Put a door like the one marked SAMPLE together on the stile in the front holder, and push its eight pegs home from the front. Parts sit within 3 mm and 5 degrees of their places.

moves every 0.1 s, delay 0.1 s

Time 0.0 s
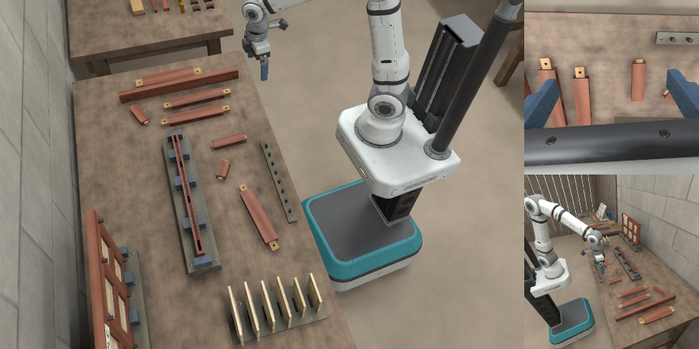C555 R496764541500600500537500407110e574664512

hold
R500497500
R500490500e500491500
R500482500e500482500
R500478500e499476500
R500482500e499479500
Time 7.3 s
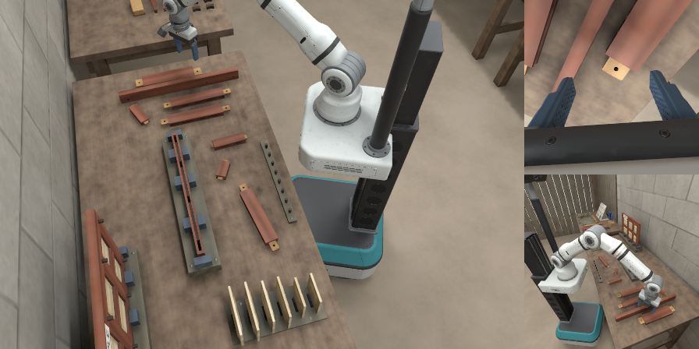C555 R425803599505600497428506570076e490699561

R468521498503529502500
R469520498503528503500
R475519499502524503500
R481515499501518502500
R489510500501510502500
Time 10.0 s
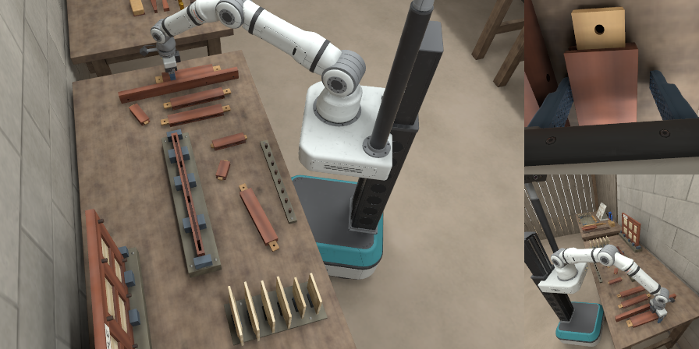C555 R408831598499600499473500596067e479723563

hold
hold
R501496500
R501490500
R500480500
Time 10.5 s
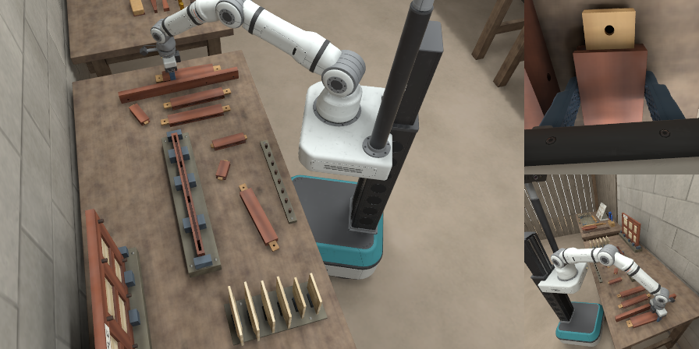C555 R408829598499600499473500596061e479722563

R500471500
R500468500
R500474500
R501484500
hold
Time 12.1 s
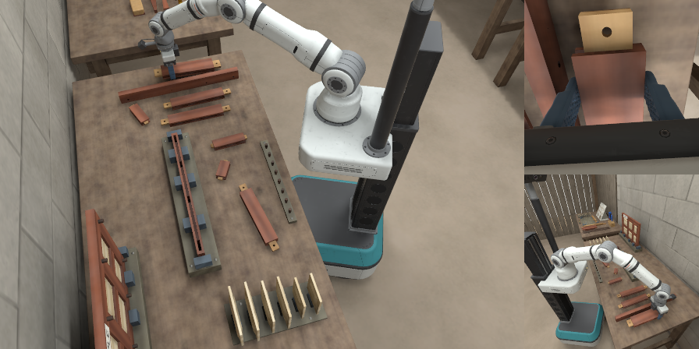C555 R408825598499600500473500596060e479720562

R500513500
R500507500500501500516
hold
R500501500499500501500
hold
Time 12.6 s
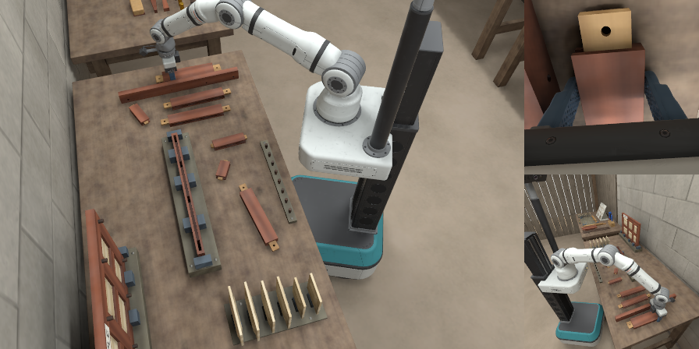C555 R408831598500600500474500596072e478723562

R501498500
R501493500
R500486500
R500475500
R500468500
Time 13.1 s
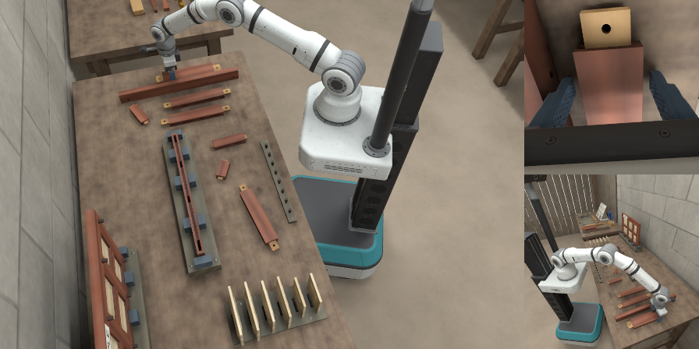C555 R408827598499600499473500596076e480720562

R500469500
R500479500
R500490500
hold
hold
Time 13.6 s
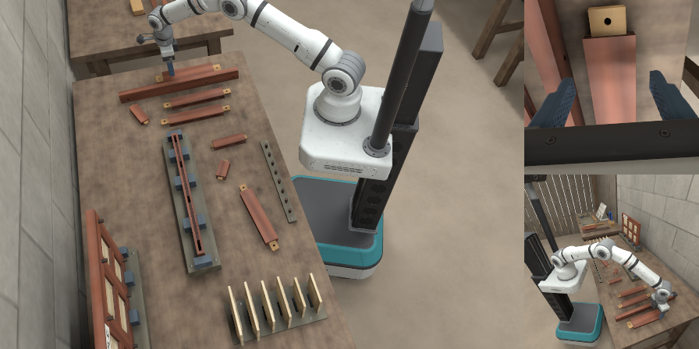C555 R408816598499600499473500596076e481714561

hold
R507499502
R516498505
R531497509
R540498511
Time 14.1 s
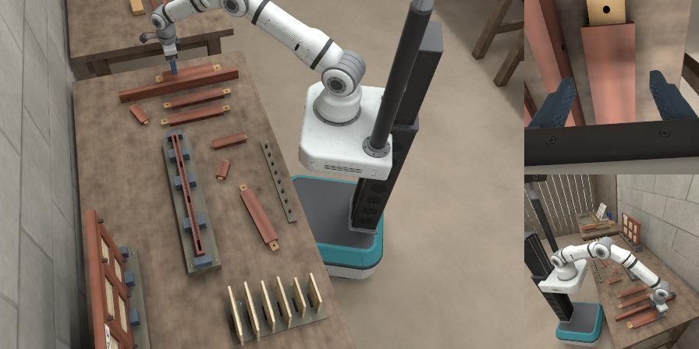C555 R414816600499600499473500596076e484709562

R540499511
R533500509
R520502505
R509502502
hold
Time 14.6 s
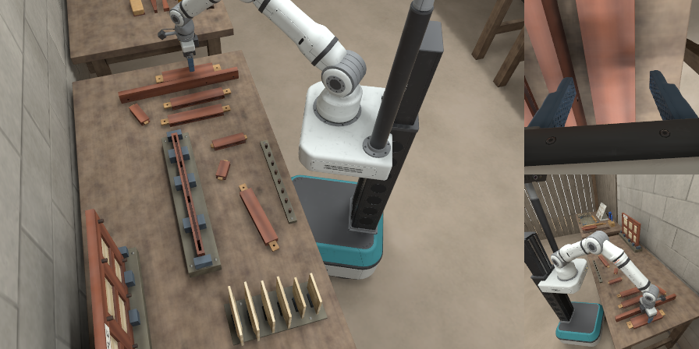C555 R428816604499600499473500596076e491701565

hold
hold
R501505500
R501512500501501500500
R501520500
R500525499
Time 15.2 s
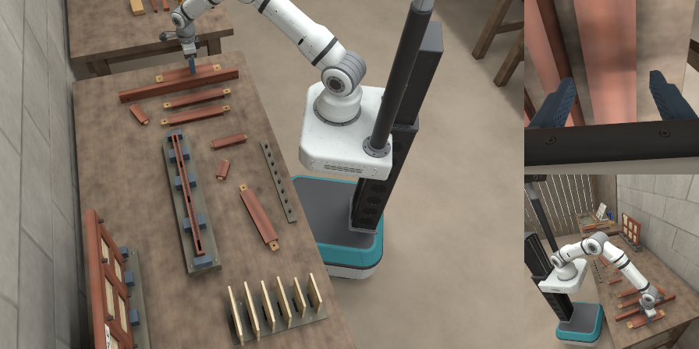C555 R428820604499600500474500597076e489703565

R500525499
R500523500
R500515500
R500510500
hold
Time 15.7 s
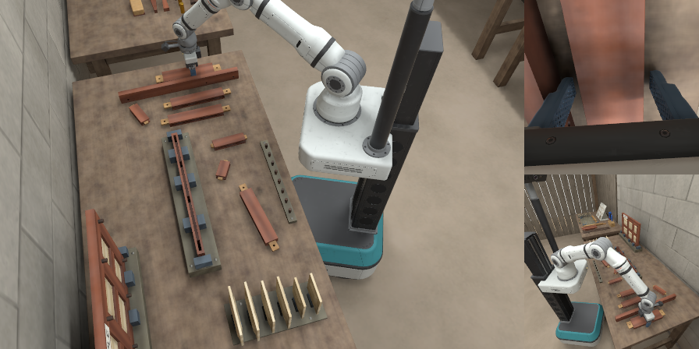C555 R428830604499600500474500597076e487709567

hold
R500500500
R501500500500500500474
hold
hold
hold
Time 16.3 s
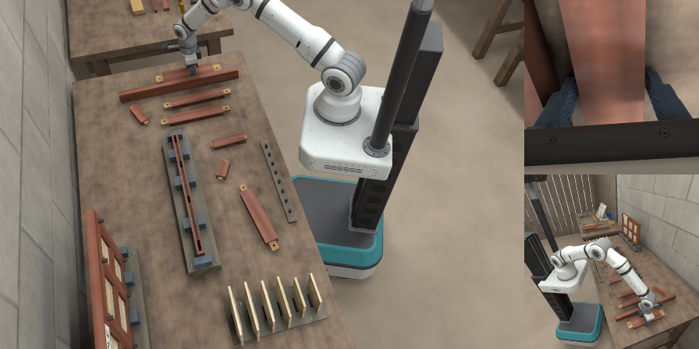C555 R428831604499600500474500597060e487710567

hold
hold
R500496500
R500491500
R499481500
R500471500
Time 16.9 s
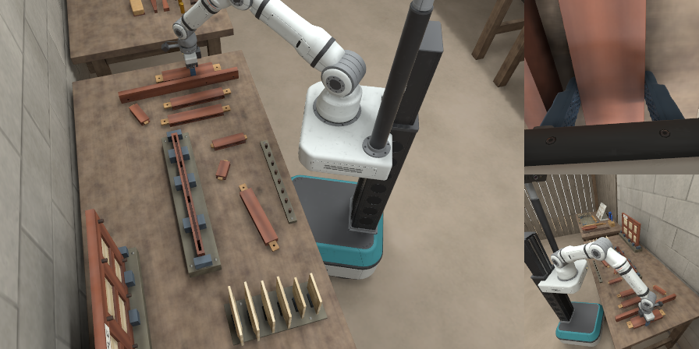C555 R428829604500600500474500597060e488708567

R500467500
R500474500
R500484500
hold
hold
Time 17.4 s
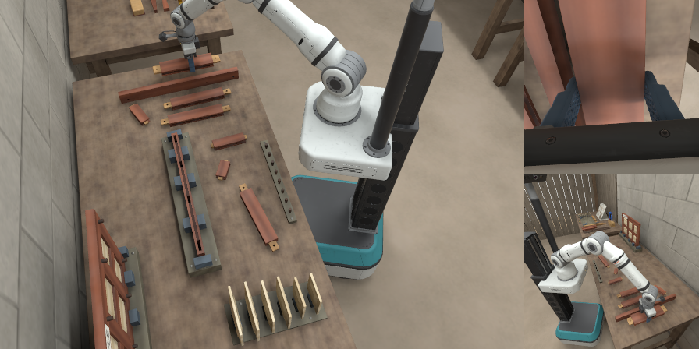C555 R428817604499600500474500597060e490701565

hold
hold
R501497492500497501500
R503495482500493503500
R505491465500487505500
R507488452501481507500
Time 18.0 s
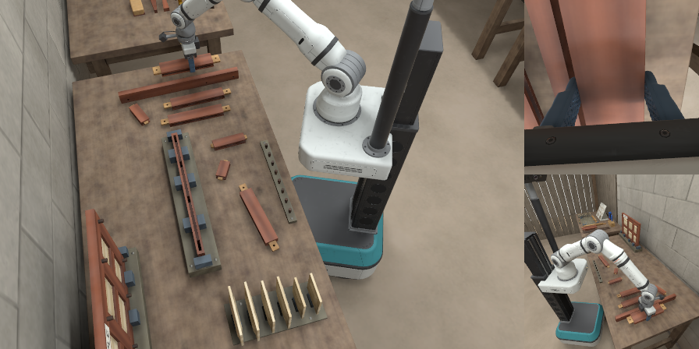C555 R429816599497600500468499595060e492696561

R508486441502477508500
R509485436503475509500
R509484435504474509500
R510484435505473510500
R509484434506472510500
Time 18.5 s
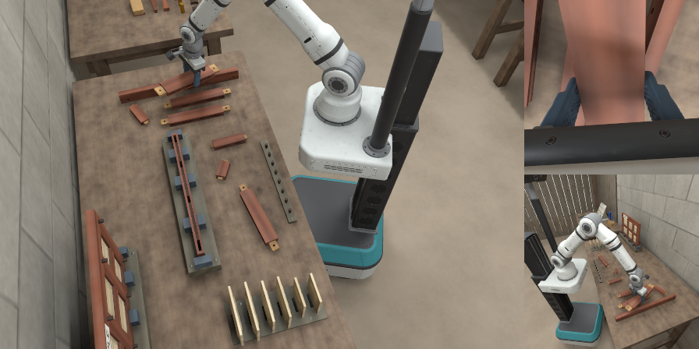C555 R432809569482598502433486573060e499679544

R509484435508472510500
R508484436509472511500
R509484434510471512500
R510481423514466514500
R511478413517462515500
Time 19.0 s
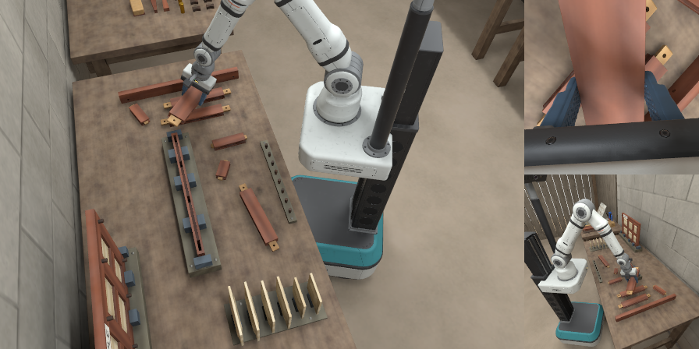C555 R437802536462592503412462529060e509668524

R510478418517464515500
R508481431515470513500
R506484440514473512500
R506485442514475513500
R507485442514475513500
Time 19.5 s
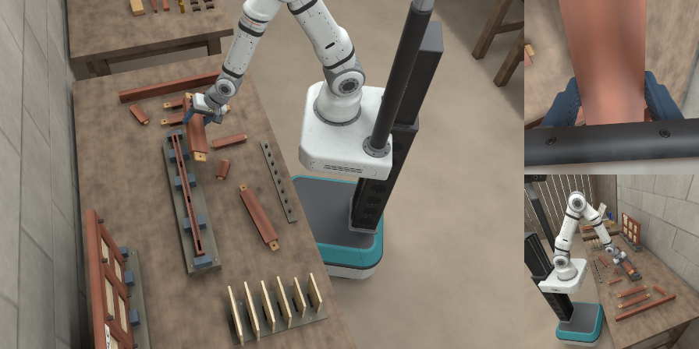C555 R442793500439580501425443467060e518663507

R507484442514476514500
R507484441515477514500
R507485440515477515500
R508485440516478516500
R508484440516479517500
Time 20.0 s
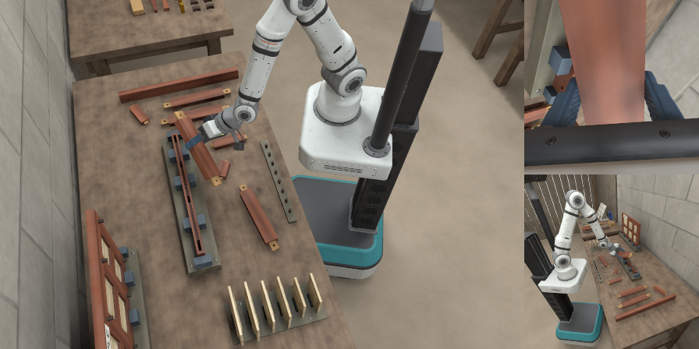C555 R445785470423563492462444427060e523664492

R508483438516481519500
R509482437516482520500
R509482436516483521500
R510481435517485522500
R510481434516488523500
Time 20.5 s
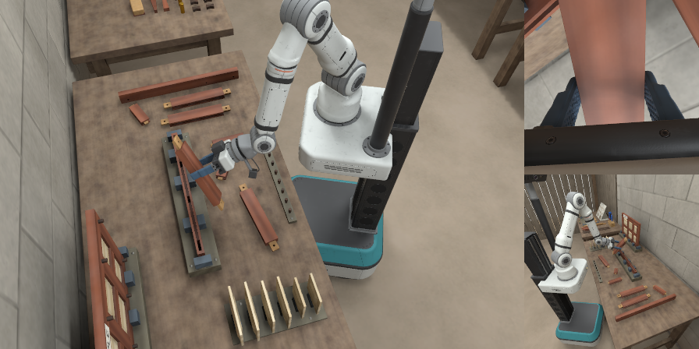C555 R449777438410538480505463407060e527669475

R510481434515491524500
R509482436514493523500
R507484441512495522500
R500490452509498518500
R493497465506499513500
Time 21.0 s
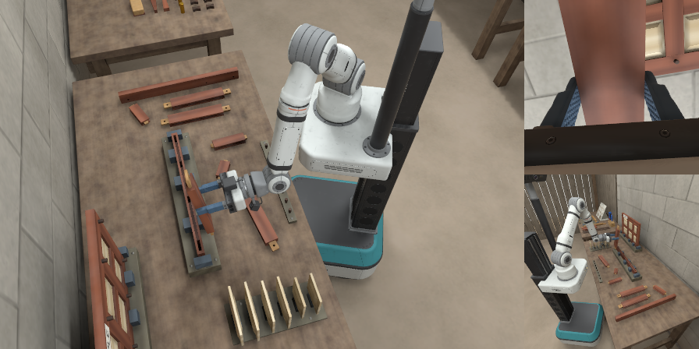C555 R454768407404507474525494403060e530682455

R489504480503499507500
R490507492
R494507499
R497505500
hold
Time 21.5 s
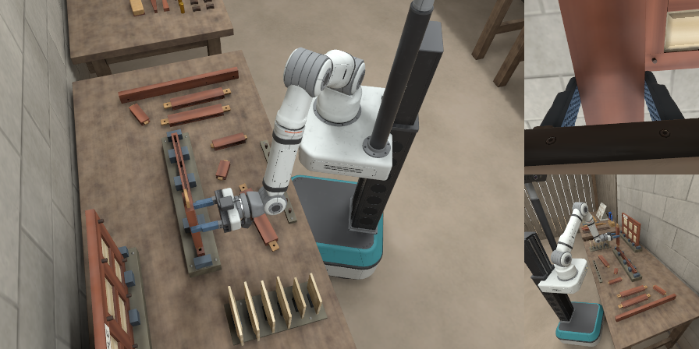C555 R449770399403500474526500403060e527688451

hold
hold
R501501500
R501502500
R501504500
R501504500
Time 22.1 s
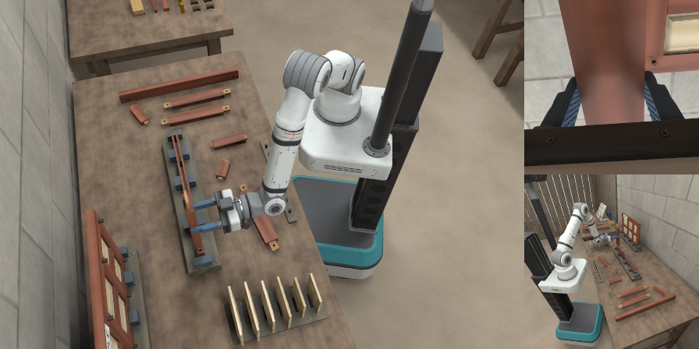C555 R449771399403500474526500403060e526688450

R501505500
R500505500
R500506501
R500505501
R500505501
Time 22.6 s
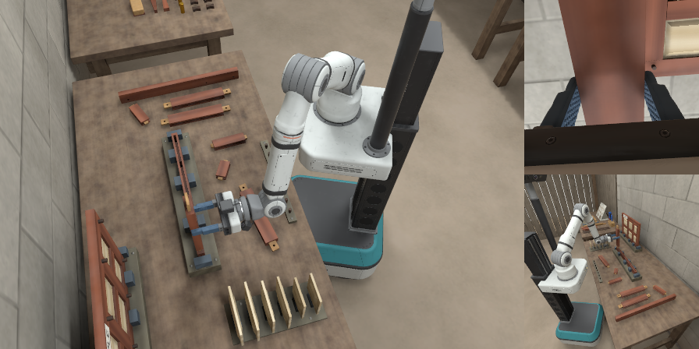C555 R450774399403500474526500403060e526691449

R500505500
R500500500500500500500
R500496500
hold
hold
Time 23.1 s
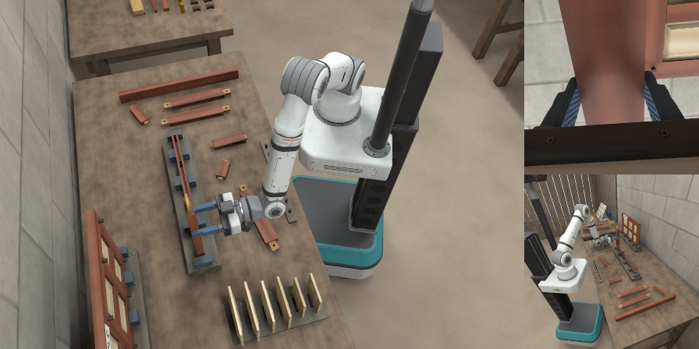C555 R450775399403500474526500403060e526691449

hold
hold
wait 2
R500500499
R501501499
R501503499
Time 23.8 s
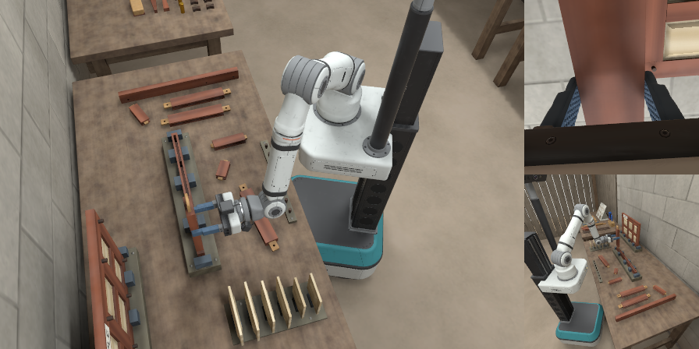C555 R450775399403500474526500403060e526691449

R500505500
R500506500500500500500
R500506500
R500505500
R500505501
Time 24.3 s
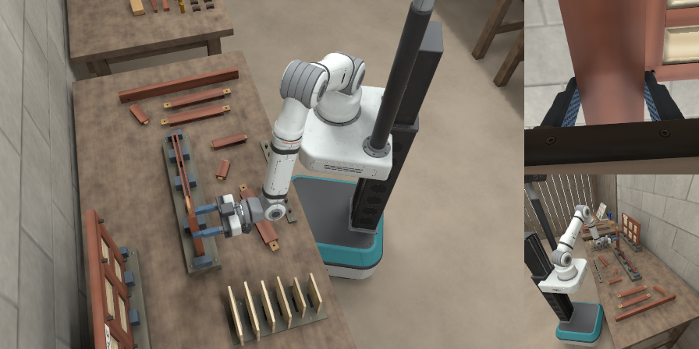C555 R450778399403500474526500403060e525693447

R500506501
R500506501
R500505501
R500500500
hold
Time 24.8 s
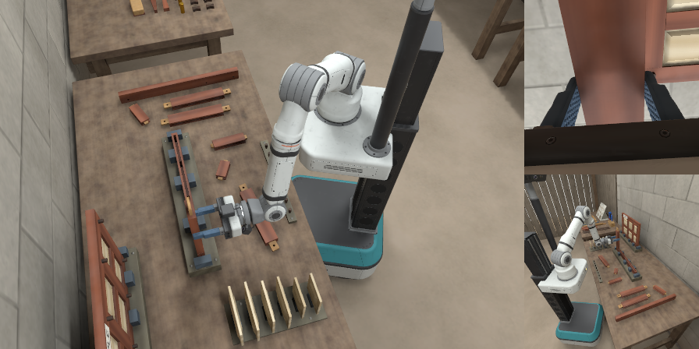C555 R450779399403499474526500403060e524695446

hold
hold
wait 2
R500495500
R500490500
R500486501
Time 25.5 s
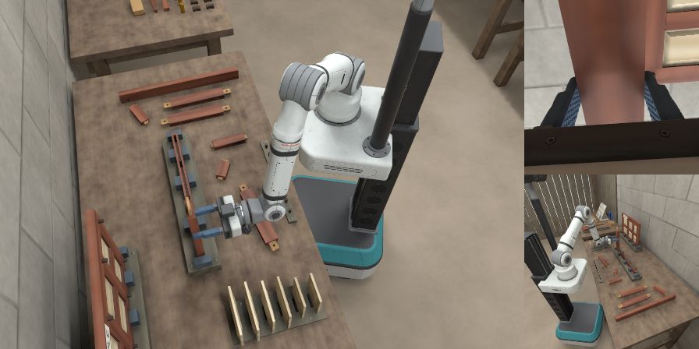C555 R450778399403500474526500403060e525693447

R500485501
R500486500
R500487500
R500492500
hold
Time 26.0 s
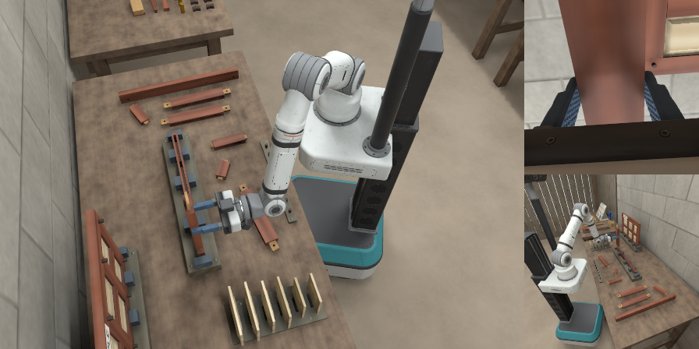C555 R450772399403500474526500403060e526689450

hold
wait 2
R501501500
R500503499500500501500
R500505499
R500505500
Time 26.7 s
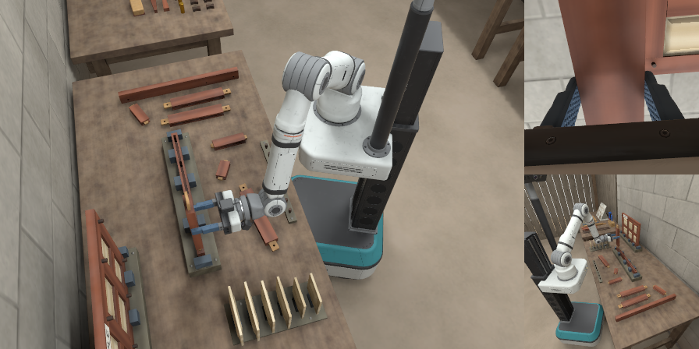C555 R450773399403499474526500403060e526690449

R500505500
R500505501
R500506500
R500506501
R500505500
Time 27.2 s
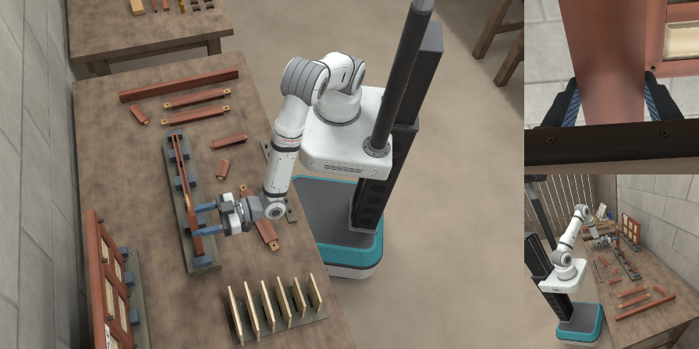C555 R450776399403499474526500403060e525692448

R500505500
R500505501
R500506501
R499505501
R499505500501500500500
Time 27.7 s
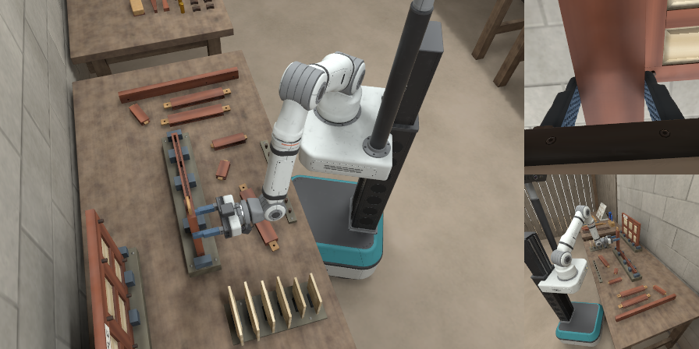C555 R450779399404499474526500404060e524694447

R500504500
R500504501
R500500500500500500500
R500500500501500500500
hold
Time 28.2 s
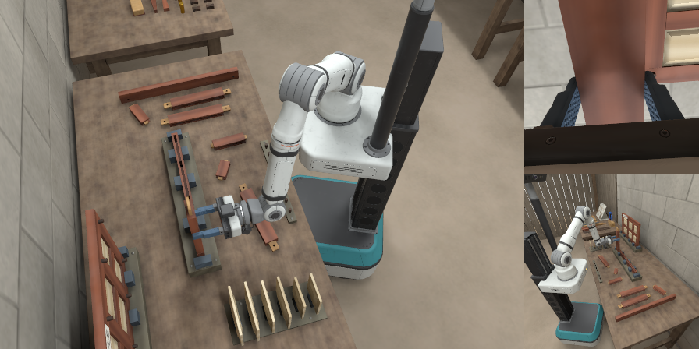C555 R449779399404499474526500404060e524694447

R500500500
hold
hold
R500500500500500500512
hold
hold
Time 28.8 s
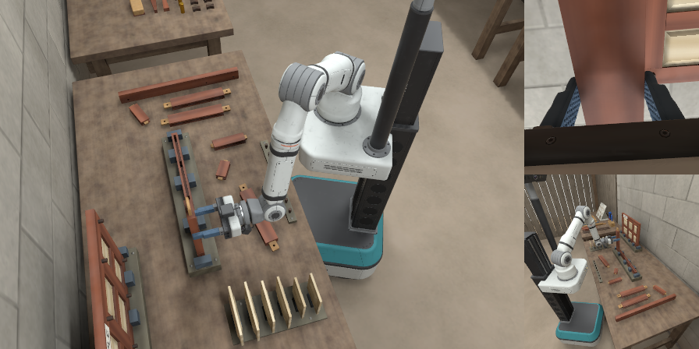C555 R449779399404499474526500404069e524695447

hold
hold
R503500501
R508500503
R516500503501499499500
R522501502503498497460
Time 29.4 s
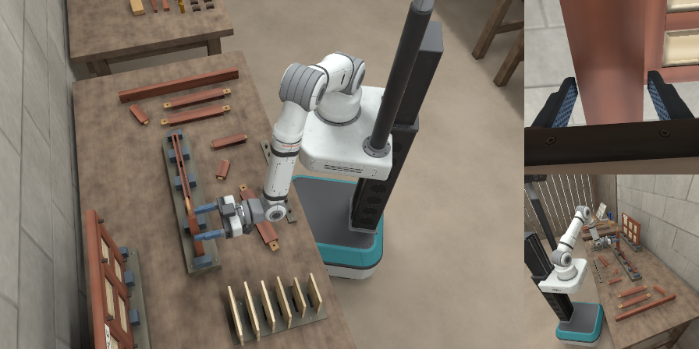C555 R452779400404499474526500404072e526694446

R523504496505495493460
R520507488508492489460
R514509481511489485464
R511510477513487483500
R509510475514485482500
